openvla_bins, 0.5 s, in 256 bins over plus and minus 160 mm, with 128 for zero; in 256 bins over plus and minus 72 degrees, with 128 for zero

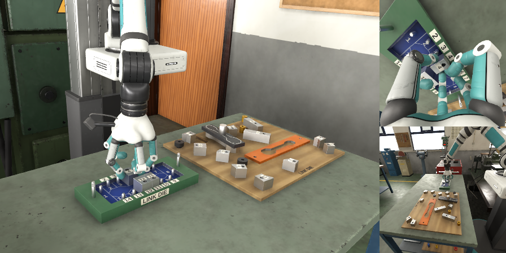R -141 106 837, -9 93 37, 74 -18 65, 23, tips 0 -28 147, 26 -8 108, 6 11 146, -12 15 146, -25 -9 108. Base. Camera 457, 6 -93 -36

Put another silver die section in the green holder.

155 96 130 128 132 130 45 128 128 128 128 128 128 130 131 128 128 128 128 128 128 128 128 128 128
